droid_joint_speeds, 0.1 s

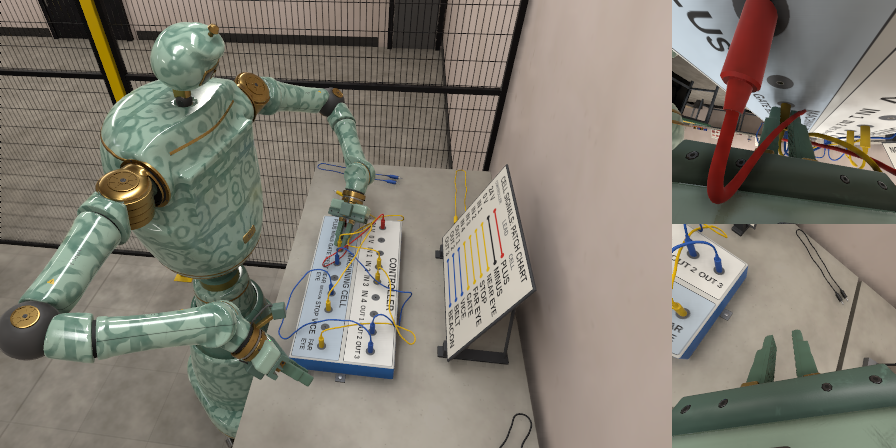R joints 81 83 -95 123 -145 44 -11, 477 -347 187, 68 18 -71, 66 -55 50, 22. L joints 52 60 -81 111 -88 45 -75, 359 136 72, 0 -75 -67, 100 -1 0, 12. Torso joints 409. Base. Camera 743 -767 1024, -30 68 -67, 92 38 -2

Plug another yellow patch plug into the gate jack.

[0.00, 0.01, 0.00, 0.02, -0.01, 0.00, 0.01, 0.80, -0.01, 0.03, 0.03, 0.03, 0.06, 0.01, -0.04, 1.00, 0.000, 0.000, 0.000, 0.00]
